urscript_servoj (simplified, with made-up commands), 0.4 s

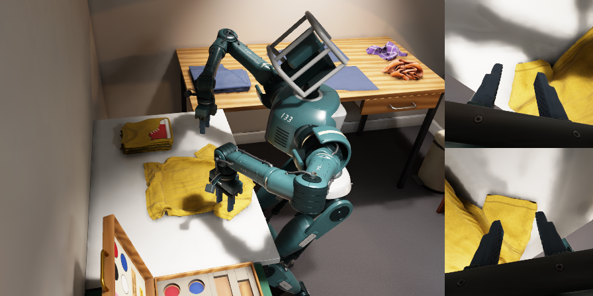R joints 122 58 -117 129 103 -79 -83, 349 -218 110, 2 1 -100, -52 -86 -2, 43. L joints 124 53 -121 124 106 -79 -87, 365 216 112, -1 1 -100, 48 -87 -2, 43. Torso joints 300. Base. Camera 617 1120 1100, -20 -76 -63, -97 22 4
right: servoj([2.1343, 1.0167, -2.0468, 2.2530, 1.7955, -1.3857, -1.4512])
right: rq_move(154)
left: servoj([2.1701, 0.9337, -2.1053, 2.1677, 1.8458, -1.3721, -1.5259])
left: rq_move(156)
set_torso([0.300])
set_base([0.000, 0.000, 0.0000])

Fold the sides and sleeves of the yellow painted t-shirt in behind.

right: servoj([2.1022, 1.0234, -2.0566, 2.2984, 1.7496, -1.3650, -1.5969])
right: rq_move(161)
left: servoj([2.1223, 0.9106, -2.0819, 2.2154, 1.8080, -1.3516, -1.6939])
left: rq_move(164)
